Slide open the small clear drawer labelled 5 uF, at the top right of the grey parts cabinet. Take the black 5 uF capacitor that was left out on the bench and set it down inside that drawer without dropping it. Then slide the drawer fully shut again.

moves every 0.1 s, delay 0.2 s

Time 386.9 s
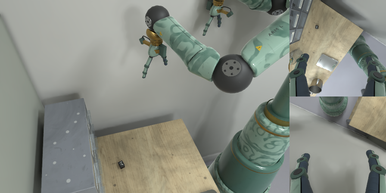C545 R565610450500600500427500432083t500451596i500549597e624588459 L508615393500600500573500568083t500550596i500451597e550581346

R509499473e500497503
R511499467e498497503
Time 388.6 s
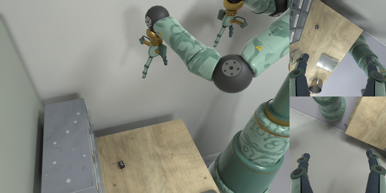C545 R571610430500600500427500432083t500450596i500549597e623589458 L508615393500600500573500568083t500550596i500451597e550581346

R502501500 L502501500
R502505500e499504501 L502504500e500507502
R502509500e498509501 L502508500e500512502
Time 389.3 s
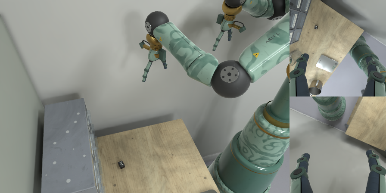C545 R571615430500600500427500432083t500450596i500549597e623592458 L508620393500600500573500568083t500550596i500451597e550586346

R502525500e500521500 L502524500e501524503
R502524500e500521500 L502524500e501524503
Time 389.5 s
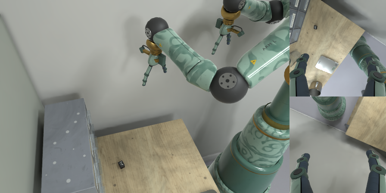C545 R571619430500600500427500432083t500450596i500549597e623596458 L508625393500600500573500568083t500550596i500451597e550590346

R502523499e499520500 L502522500e501523502
R502521500e499520501 L502520500e500522502
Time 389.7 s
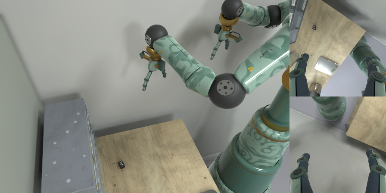C545 R571625430500600500427500432083t500450596i500549597e623601458 L508630393500600500573500568083t500550596i500451597e550595347

R502519500e499520501 L502519499e500521502
R502519500e499520500 L502519499e500521502
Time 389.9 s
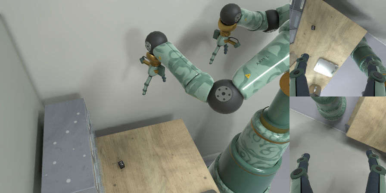C545 R571630430500600500427500432083t500450596i500549597e624606459 L508635393500600500573500568083t500550596i500451597e551600347

R501519500e498519500 L502519500e499521502
R501520500e498520501 L502519500e499521502
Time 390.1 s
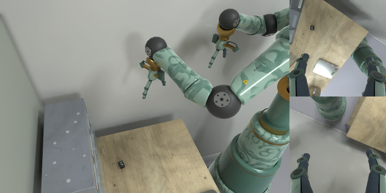C545 R571634430500600500427500432083t500450596i500549597e624610459 L508639393500600500573500568083t500550596i500451597e551605347

R502521500e499521501 L501520500e499522502
R502522500e499521500 L502521500e500523502
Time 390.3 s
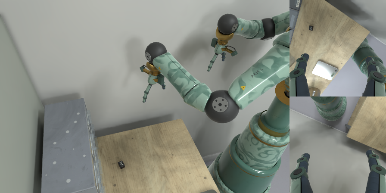C545 R571639430500600500427500432083t500450596i500549597e624615459 L508644393500600500573500568083t500550596i500451597e551610347

R502520500e499520500 L502520500e500522502
R502519499e499520500 L502519500e499521502
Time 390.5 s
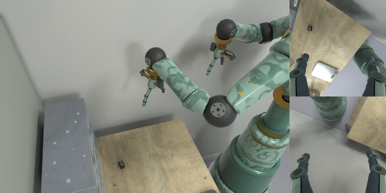C545 R571643430500600500427500432083t500450596i500549597e623619459 L508649393500600500573500568083t500550596i500451597e551614347

R502518500e498520501 L501519500e499521502
R501520500e498521501 L501520500e499522502
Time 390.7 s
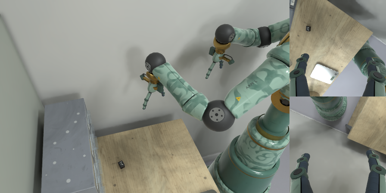C545 R571648430500600500427500432083t500450596i500549597e623624459 L508653393500600500573500568083t500550596i500451597e551619347

R501522500e499521501 L502522500e500523502
R502521500e499521500 L502521500e500522502
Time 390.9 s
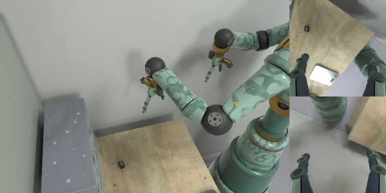C545 R571652430500600500427500432083t500450596i500549597e623628459 L508658393500600500573500568083t500550596i500451597e551624347

R502519500e499520501 L502519500e500521502
R502519500e498520501 L502518499e499521502
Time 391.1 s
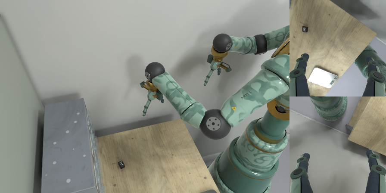C545 R571657430500600500427500432083t500450596i500549597e623633459 L508663393500600500573500568083t500550596i500451597e551629348

R501521500e499521501 L502520499e499522502
R501520500e498521501 L501519500e499522502
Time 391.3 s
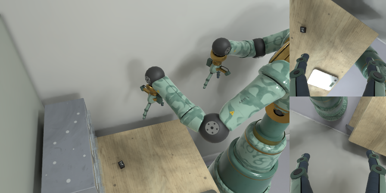C545 R571662430500600500427500432083t500450596i500549597e623637460 L508667393500600500573500568083t500550596i500451597e551633348

R502520500e498521501 L501519500e499522502
R502520500e499522500 L502520500e499522502
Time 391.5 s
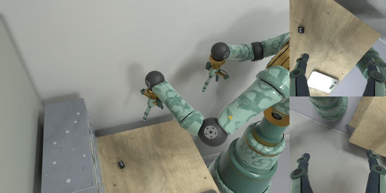C545 R571666430500600500427500432083t500450596i500549597e623642460 L508672393500600500573500568083t500550596i500451597e551638348

R501521500e499522500 L502521500e500522502
R501520500e499521500 L502520500e499522502
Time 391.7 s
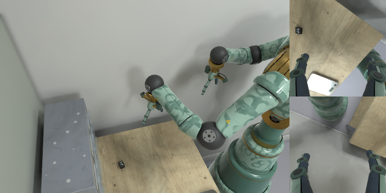C545 R571671430500600500427500432083t500450596i500549597e623647460 L508676393500600500573500568083t500550596i500451597e551643348

R501520500e498521501 L501519499e499521502
R501521500e499521501 L501520499e499522502
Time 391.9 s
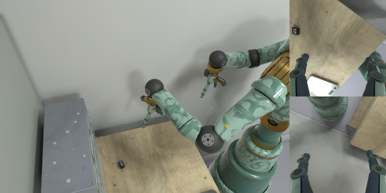C545 R571675430500600500427500432083t500450596i500549597e623652460 L508681393500600500573500568083t500550596i500451597e551648348

R502520500e499522500 L502519500e499522502
R502521500499500500500e499522500 L502520500e499522502
